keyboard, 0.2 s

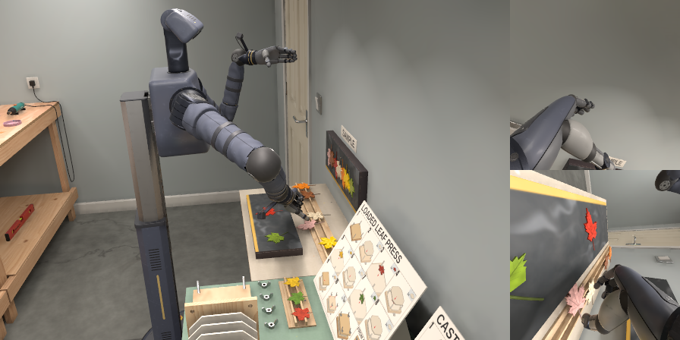R 138 792 1523, 67 73 14, -25 4 97, 33, tips 15 13 124, 15 80 126, 6 44 74, -10 40 66, -21 39 59. L 93 279 1895, 44 21 -88, -88 32 -36, 96, tips 15 12 123, 21 -106 124, 4 -106 125, -13 -107 122, -28 -104 102. Camera 857, -2 37 93, 100 5 0

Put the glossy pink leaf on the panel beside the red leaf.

R> f14 w2 j2
